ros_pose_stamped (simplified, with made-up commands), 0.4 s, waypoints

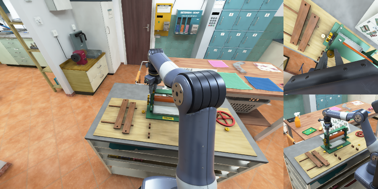R 562 168 227, 0 0 -100, 76 -65 0, 24. Base. Camera 25 166 662, 75 10 -66, 14 -99 0
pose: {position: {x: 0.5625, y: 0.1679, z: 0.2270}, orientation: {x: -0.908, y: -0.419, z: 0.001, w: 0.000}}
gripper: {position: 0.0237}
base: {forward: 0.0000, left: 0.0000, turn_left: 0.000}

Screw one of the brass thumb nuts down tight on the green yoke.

pose: {position: {x: 0.5624, y: 0.1677, z: 0.2274}, orientation: {x: -0.968, y: -0.249, z: 0.001, w: 0.000}}
gripper: {position: 0.0140}
base: {forward: 0.0000, left: -0.0001, turn_left: 0.000}
